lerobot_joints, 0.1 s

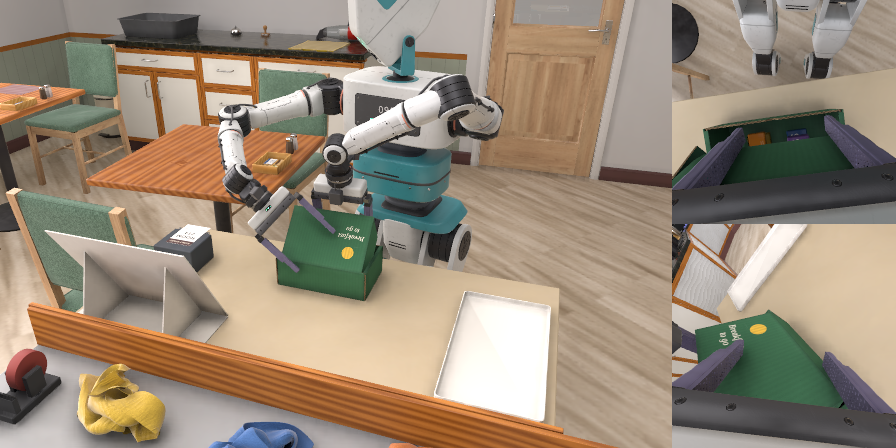R joints 81 38 -95 82 134 -58 -19, 479 -25 116, -17 75 -64, 64 -41 -65, 123. L joints 116 6 -123 98 -50 61 83, 356 -6 115, -21 -5 -98, -22 98 0, 124. Torso joints 338. Base. Camera 1542 728 845, -75 -48 -45, -54 84 -1
{"right_j1.pos": 81.2, "right_j2.pos": 37.7, "right_j3.pos": -95.0, "right_j4.pos": 82.5, "right_j5.pos": 134.2, "right_j6.pos": -57.9, "right_j7.pos": -19.0, "right_grip.pos": 96, "left_j1.pos": 116.2, "left_j2.pos": 6.3, "left_j3.pos": -122.6, "left_j4.pos": 97.9, "left_j5.pos": -50.3, "left_j6.pos": 61.0, "left_j7.pos": 82.6, "left_grip.pos": 97, "t1.pos": 338.2, "forward.pos": 0.0, "left.pos": 0.0, "turn_left.pos": 0.0}

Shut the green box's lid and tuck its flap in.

{"right_j1.pos": 81.2, "right_j2.pos": 37.6, "right_j3.pos": -95.0, "right_j4.pos": 82.3, "right_j5.pos": 134.0, "right_j6.pos": -58.0, "right_j7.pos": -19.4, "right_grip.pos": 96, "left_j1.pos": 118.7, "left_j2.pos": 3.7, "left_j3.pos": -126.4, "left_j4.pos": 100.1, "left_j5.pos": -57.0, "left_j6.pos": 55.3, "left_j7.pos": 87.8, "left_grip.pos": 97, "t1.pos": 338.1, "forward.pos": 0.0, "left.pos": 0.0, "turn_left.pos": 0.0}
